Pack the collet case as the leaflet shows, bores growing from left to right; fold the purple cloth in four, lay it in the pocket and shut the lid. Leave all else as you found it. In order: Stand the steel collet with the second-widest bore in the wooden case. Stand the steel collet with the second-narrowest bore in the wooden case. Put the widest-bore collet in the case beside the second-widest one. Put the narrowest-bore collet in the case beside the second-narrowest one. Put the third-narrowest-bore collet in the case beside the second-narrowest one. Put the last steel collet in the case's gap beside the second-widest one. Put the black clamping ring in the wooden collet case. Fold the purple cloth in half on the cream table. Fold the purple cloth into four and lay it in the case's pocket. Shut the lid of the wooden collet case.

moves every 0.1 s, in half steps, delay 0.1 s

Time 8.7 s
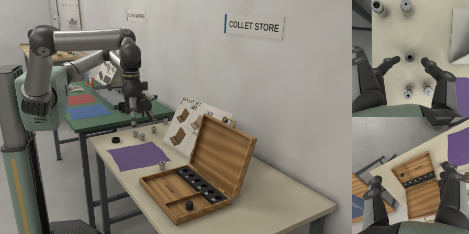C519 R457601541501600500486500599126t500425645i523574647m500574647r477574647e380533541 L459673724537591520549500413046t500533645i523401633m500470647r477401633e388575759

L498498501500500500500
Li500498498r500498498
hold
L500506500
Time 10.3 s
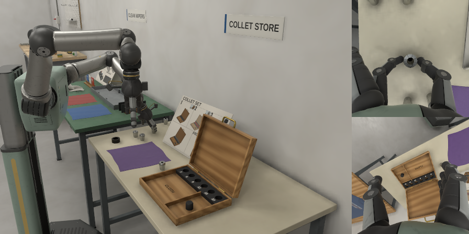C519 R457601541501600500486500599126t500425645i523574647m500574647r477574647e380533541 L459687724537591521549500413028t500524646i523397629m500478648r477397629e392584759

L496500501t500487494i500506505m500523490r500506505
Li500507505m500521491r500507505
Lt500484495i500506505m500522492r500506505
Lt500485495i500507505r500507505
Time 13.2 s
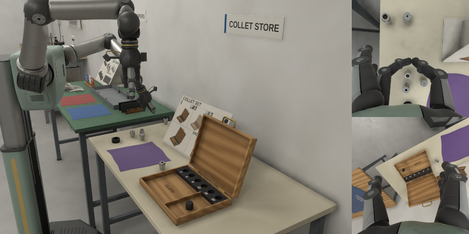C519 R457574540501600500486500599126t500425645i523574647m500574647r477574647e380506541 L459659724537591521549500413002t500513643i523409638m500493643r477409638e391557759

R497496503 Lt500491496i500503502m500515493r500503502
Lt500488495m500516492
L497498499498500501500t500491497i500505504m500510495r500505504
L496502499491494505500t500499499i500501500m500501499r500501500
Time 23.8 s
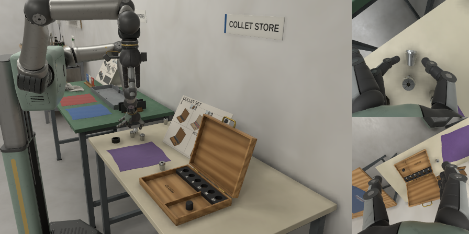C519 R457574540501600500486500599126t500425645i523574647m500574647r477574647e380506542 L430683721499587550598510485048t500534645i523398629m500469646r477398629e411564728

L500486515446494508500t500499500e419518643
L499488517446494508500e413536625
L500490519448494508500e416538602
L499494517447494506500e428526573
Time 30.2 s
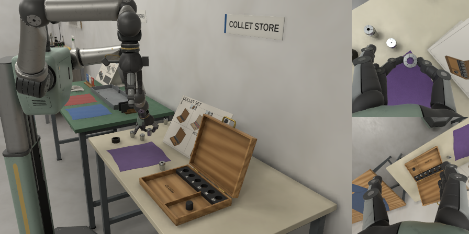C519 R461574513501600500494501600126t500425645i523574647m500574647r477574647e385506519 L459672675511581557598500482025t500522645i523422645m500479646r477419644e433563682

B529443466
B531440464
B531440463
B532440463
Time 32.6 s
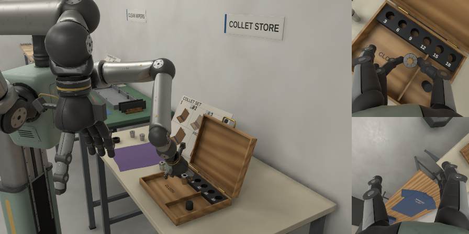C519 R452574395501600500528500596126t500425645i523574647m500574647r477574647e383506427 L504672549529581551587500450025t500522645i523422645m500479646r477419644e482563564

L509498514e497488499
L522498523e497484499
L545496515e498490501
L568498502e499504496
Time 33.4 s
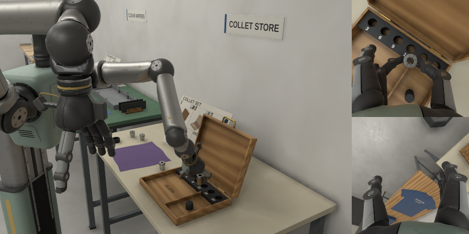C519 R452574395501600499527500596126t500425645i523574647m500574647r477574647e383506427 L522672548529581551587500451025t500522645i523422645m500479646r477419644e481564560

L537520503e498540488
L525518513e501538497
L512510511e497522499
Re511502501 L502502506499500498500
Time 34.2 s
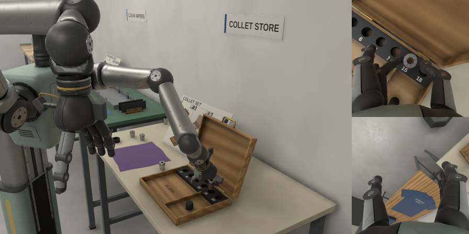C519 R452574395500600500528500596126t500425645i523574647m500574647r477574647e383506427 L532677547529581551587500451025t500522645i523422645m500479646r477419644e480571557

L499498504
L499498504
hold
hold
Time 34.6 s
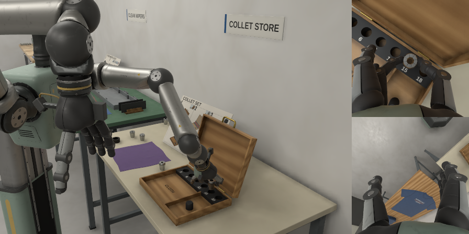C519 R452574395500600500528500596126t500425645i523574647m500574647r477574647e383506427 L532677547529581551587500451025t500522645i523422645m500479646r477419644e480571557

hold
L498506501
L498514501
L498520501
L498520501
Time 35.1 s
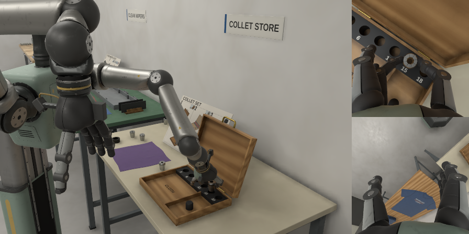C519 R452574395501600500528500596126t500425645i523574647m500574647r477574647e383506427 L532680547529581551587500451025t500522645i523422645m500479646r477419644e480573557

L499518503
L499514503t500489497i500501500m500517494r500501500
L497510503t500496499i500501500m500506498
L497504503t500501500i500499500m500499500r500499500
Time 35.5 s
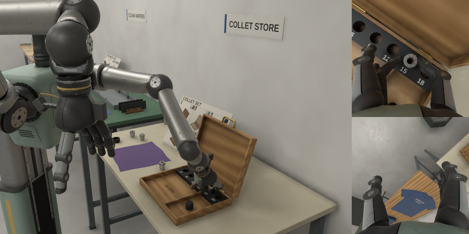C519 R452574395501600500528500596126t500425645i523574647m500574647r477574647e383506427 L532684546529581551587500451026t500522645i523422645m500479646r477420644e480577556

Li500499500r500499500
L499498503t500501500
Lm500500499
Lt500503500m500498500
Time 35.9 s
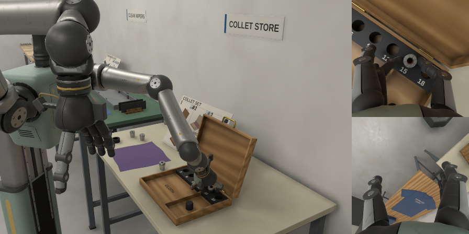C519 R452574395501600500528500596126t500425645i523574647m500574647r477574647e382506427 L532684547529581551587500451030t500524645i523421645m500477646r477418644e480577556

Lt500506499i500492496m500494500r500493496
Lt500507499i500487492r500488493
Lt500504500i500483489m500497500r500485490
L499496503i500485489m500499500r500487491
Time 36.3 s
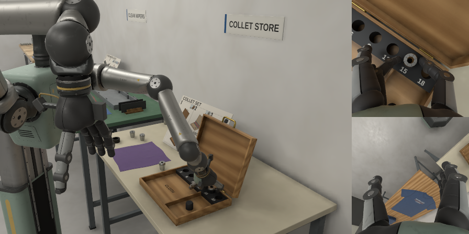C519 R452574395501600500528500596126t500425645i523574647m500574647r477574647e383506427 L532684546529581551587500451040t500529644i523412640m500472646r477410639e480577556

L499480503t500502500i500489492m500498500r500492493
L497460505i500493495r500494495
L486444509497506503500t500501500r500496496
L471438515492516509500t500501500i500499499m500499500
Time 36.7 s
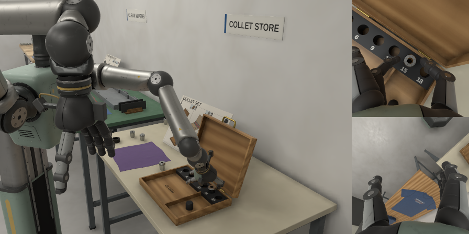C519 R452574395500600500528500596126t500425645i523574647m500574647r477574647e383506427 L532679547529581550587500450044t500531645i523398630m500470646r477399630e480574557

L450454528486532515500t500501500e526430605
L432474536479548521500i500498498e525442641
L420484540477554526500r500498498e516466667
L416486541475556527500e504496679
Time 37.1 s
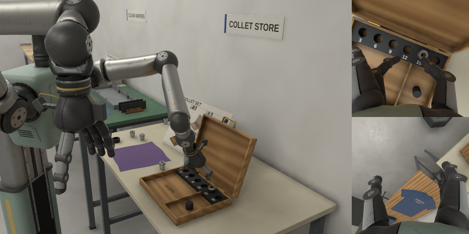C519 R452574395501600500527500596126t500425645i523574647m500574647r477574647e383506427 L520670552531590532569502428045t500532645i523399631m500470646r477402633e485558579

L419486542477556528500r500498498e489504665
L425488542484552528500e478516643
L442492535489542524500e476520606
L458496526493530517500e480508565
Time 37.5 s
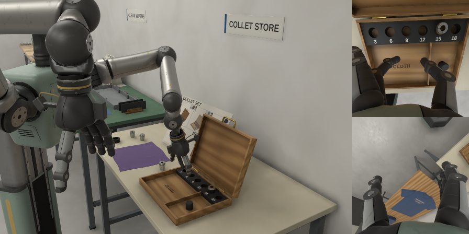C519 R452574395501600500528500596126t500425645i523574647m500574647r477574647e383506426 L504668561519598507535500406045t500532645i523399631m500470646r477404635e483558614

L479496513497516509500e490500528
hold
hold
hold
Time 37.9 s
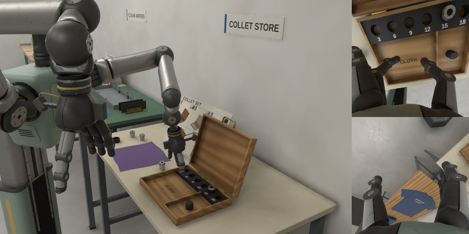C519 R452574395500600500528500596126t500425645i523574647m500574647r477574647e383506426 L500667563514599503524500403045t500532645i523399631m500470646r477404635e480559624

hold
B497502509
B492505526
B487509543
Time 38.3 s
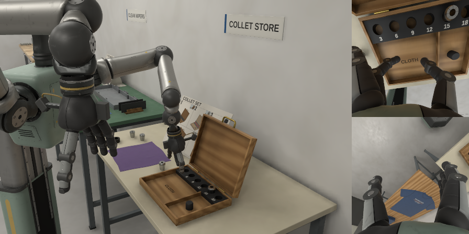C519 R455574397501600500526500597126t500425645i523574647m500574647r477574647e383506427 L499667565514599504527500404045t500532645i523399631m500470646r477404635e479559625

B484511553
B484511554
B486509548
B490506533
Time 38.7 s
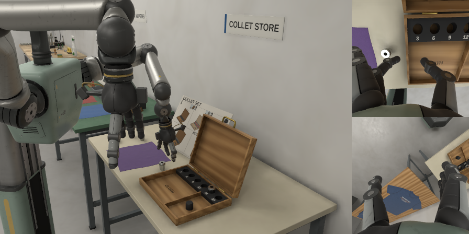C519 R470573420501600499510501599126t500425645i523574647m500574647r477574647e394506436 L487667593513599505541500409045t500532645i523399631m500470646r477404635e460559646

L500498492 B496503514
hold
hold
hold
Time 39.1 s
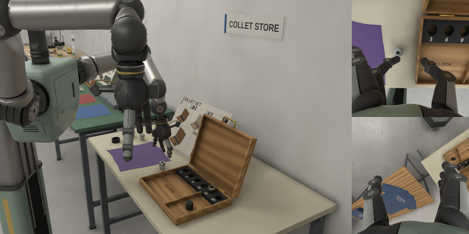C519 R474574424500600500506500600126t500425645i523574647m500574647r477574647e399506441 L484667598513599506545500411045t500532645i523399631m500470646r477404635e452559654

hold
hold
hold
hold
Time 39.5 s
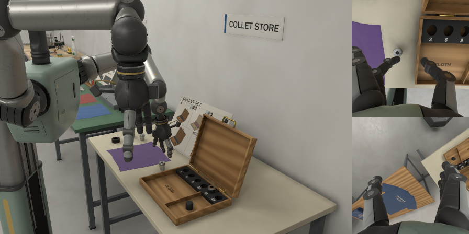C519 R474573425501600500506500600126t500425645i523574647m500574647r477574647e399506440 L484667599513599506545500411045t500532645i523399631m500470646r477404635e452559654

hold
B500500499
B498500489
B493501472
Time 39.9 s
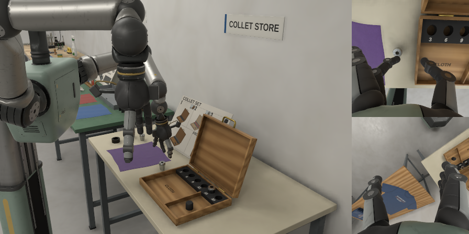C519 R473574424500600500507500600126t500425645i523574647m500574647r477574647e399506440 L484667598513599506545500410045t500532645i523399631m500470646r477404635e452559654

B489502456
B487502447
B488502445
B489501453
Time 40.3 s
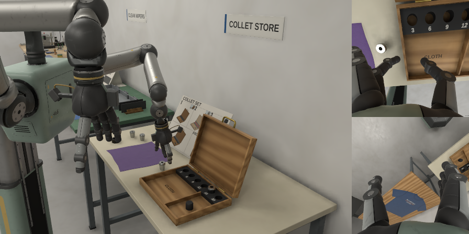C519 R450574411501600499520500598126t500425645i523574647m500574647r477574647e381506437 L485667582514599504532500405045t500532645i523399631m500470646r477404635e460559643

B493501468
hold
hold
hold
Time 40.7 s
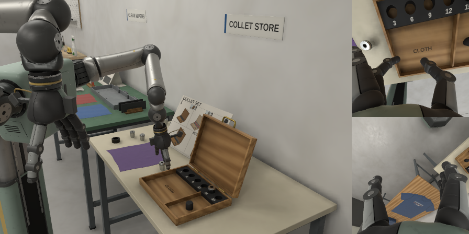C519 R437574404501600500528500596126t500425645i523574647m500574647r477574647e368506436 L485667572514599504524500403045t500532645i523399631m500470646r477404635e466559633

hold
hold
hold
hold
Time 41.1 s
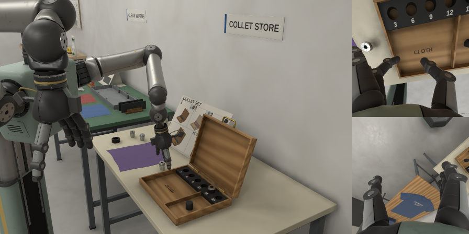C519 R438574405501600500528500596126t500425645i523574647m500574647r477574647e368506436 L485667573514599503525500403045t500532645i523399631m500470646r477404635e466559633

hold
hold
hold
L489498518
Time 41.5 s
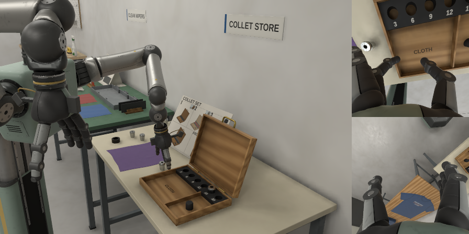C519 R438574405500600500528500596126t500425645i523574647m500574647r477574647e368506436 L485667572514599503524500403045t500532645i523399631m500470646r477404635e466559633

L476498537
L462500558500502500500
L453502578e460526586
L448502589
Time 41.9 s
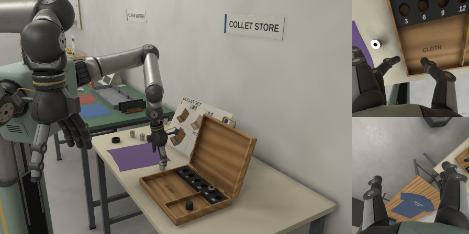C519 R437574405501600500528500596126t500425645i523574647m500574647r477574647e368506436 L480667582514599503524500403045t500532645i523399631m500470646r477404635e463559641

L445502593500502500500
L445502591
L445502593501502502500
L445500593
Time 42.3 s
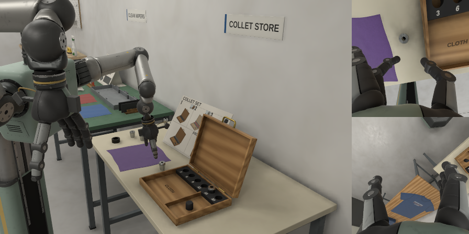C519 R437574405500600500528500596126t500425645i523574647m500574647r477574647e368506436 L468668602514599503522500403045t500532645i523399631m500470646r477404635e448566663

L445502591
L442502589501502502500
L443502591
L446502594e355534545
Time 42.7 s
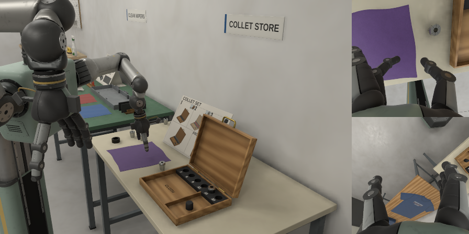C519 R437574405500600500528500596126t500425645i523574647m500574647r477574647e368506436 L456669622513599502521499402045t500532645i523399631m500470646r477404635e421575682

L450502595e359504531
L459502603503502501500e374476518
L473500607502500499500e388474504
L490500604503488497500
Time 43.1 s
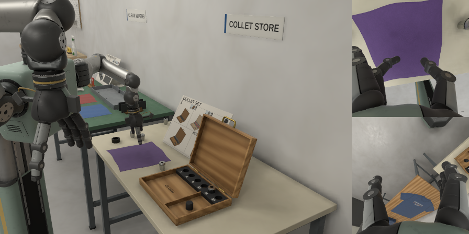C519 R437574405501600500528500596126t500425645i523574647m500574647r477574647e368506436 L447670643512599502520500402045t500532645i523399631m500470646r477404635e390577689

L503502604506476494500
L519502601508470493500
L531502599508468493500e491502499
L539502592506468494500e507510502
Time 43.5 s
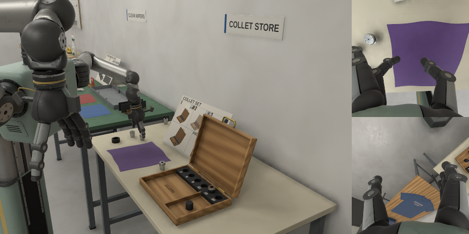C519 R437574405500600500528500596126t500425645i523574647m500574647r477574647e369506437 L450670666515598509538502407045t500532645i523399631m500470646r477404635e376574689

L544502593506468494500e518506505
L546502593508470493500e526504504
L545502591508470491500e530504503
L544502593508470491500e535502499
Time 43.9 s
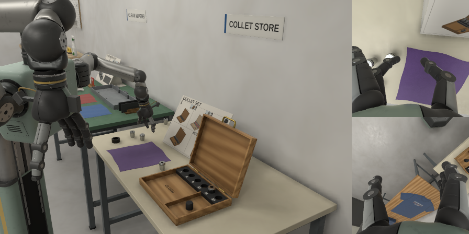C519 R438574405500600499528500596126t500425645i523574647m500574647r477574647e369506437 L460671687517597517558504419045t500532645i523399631m500470646r477404635e379576689

L544500593508470493500e540504502
L545500591508470493500
L545500591508470493500
L546500593508470493500
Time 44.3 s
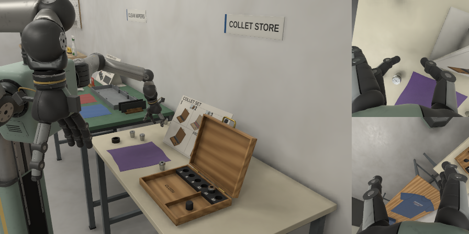C519 R438574405501600499528500596126t500425645i523574647m500574647r477574647e368506436 L470672708517595525576504435045t500532645i523399631m500470646r477404635e388577689

L544502593508470493500
L543502591508470491500
L545500591508470491500
L542498587508470493500
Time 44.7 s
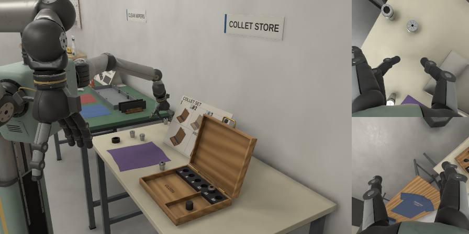C519 R438574405500600499528500596126t500425645i523574647m500574647r477574647e368506436 L481673729515593533589502454045t500532645i523399631m500470646r477404635e402576688

L540498580508472493500
L531498559507480496500
L519498540505488496500
L508498518503494497500
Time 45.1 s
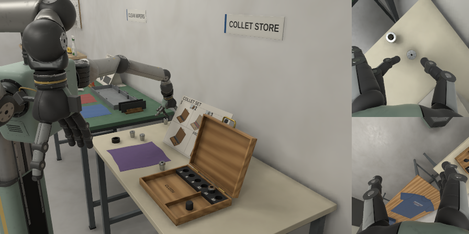C519 R438574405500600499528500596126t500425645i523574647m500574647r477574647e368506436 L490673744511591540596501471045t500532645i523399631m500470646r477404635e419578682

L499496504
hold
hold
hold
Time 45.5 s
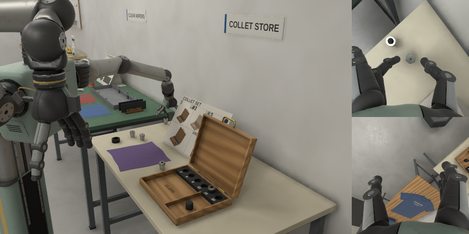C519 R437574405501600499528500596126t500425645i523574647m500574647r477574647e368506436 L490673746512591541596500473045t500532645i523399631m500470646r477404635e422579681

hold
L497498497
L496496495
hold
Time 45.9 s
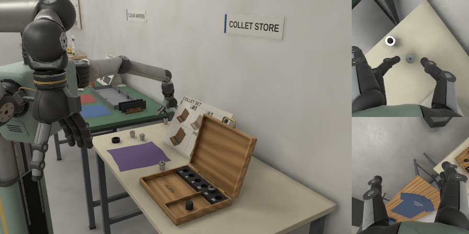C519 R438574405500600499528500596126t500425645i523574647m500574647r477574647e368506436 L490673746512591541596500472045t500532645i523399631m500470646r477404635e422579681

hold
hold
L499510498
L499526496
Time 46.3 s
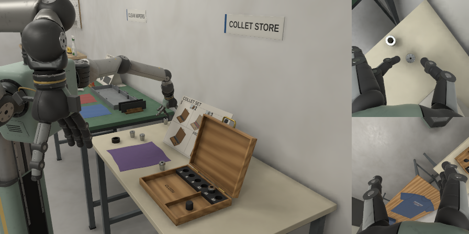C519 R437574405500600499528500596126t500425645i523574647m500574647r477574647e368506436 L490673746512591541596500473045t500532645i523399631m500470646r477404635e422579681

L499538496
L497544499
L499540498
L497528499t500499500i500498498m500501500r500493494
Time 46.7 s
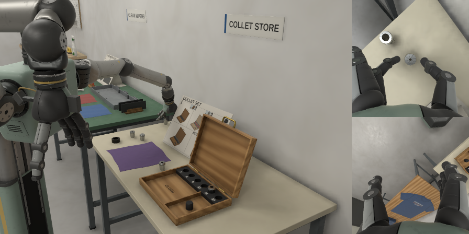C519 R438574405500600499528500596126t500425645i523574647m500574647r477574647e368506436 L490683745511591540596500473045t500532645i523399631m500470646r477404635e426582679

L497518499t500495500m500505500
L497510499t500492500m500508500
L497504497t500489500m500510500
Lt500489500m500511500
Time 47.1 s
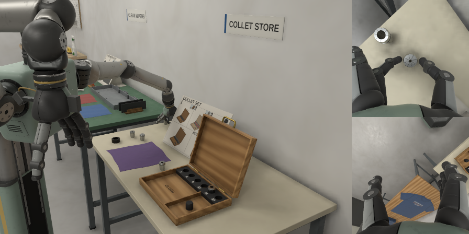C519 R438574405500600499528500596126t500425645i523574647m500574647r477574647e368506436 L490687745511591540596500473034t500527645i523400631m500475646r477400631e428585678

Lt500499500m500501500
Lt500496498i500499499m500509497r500500499
Lt500490496i500502502m500518493r500503502
Lt500486495i500505504m500522491r500506505
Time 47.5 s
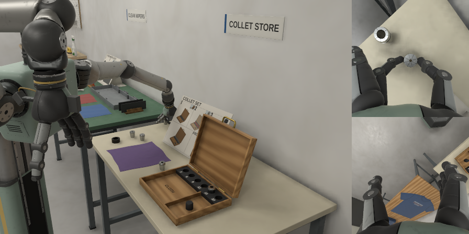C519 R438574405500600499528500596126t500425645i523574647m500574647r477574647e368506436 L490687745511591540596500473028t500524645i523400632m500478646r477401632e428585678

Li500507505r500505504
Lt500485495i500507505m500522492r500504503
Li500507505r500504503
Li500507504m500521492
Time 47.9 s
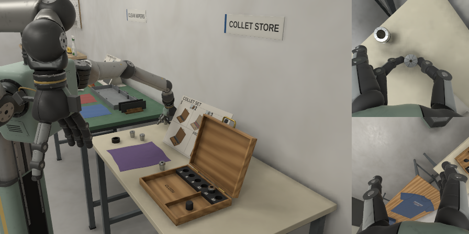C519 R438574405500600499528500596126t500425645i523574647m500574647r477574647e368506436 L490687745511591540596500473026t500524645i523408638m500480646r477408638e428585678

L497494499i500506504
hold
Li500504502r500501501
Li500502501
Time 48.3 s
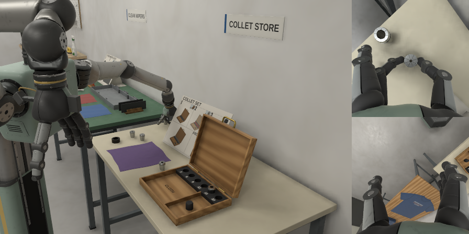C519 R438574405500600499528500596126t500425645i523574647m500574647r477574647e368506436 L490687745511591540596500473026t500523645i523415642m500479646r477410640e428585678

hold
Li500502501
R495494497 L497490499e510490497
R495482497e504482501 L497476499e509478495
R497466499e504466501 L499462498e505468496
R497458499e504458501 L496454499e503460497
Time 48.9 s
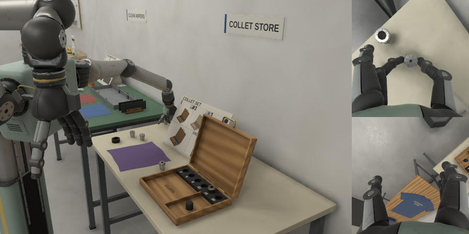C519 R437572405500600499528500596126t500425645i523574647m500574647r477574647e368504437 L491685745511591540596500473026t500523645i523418644m500479646r477411640e428582678

R496460499e504460499 L496456499e505460496
R495474497e504474499 L497468497e505472496
R497490497
hold
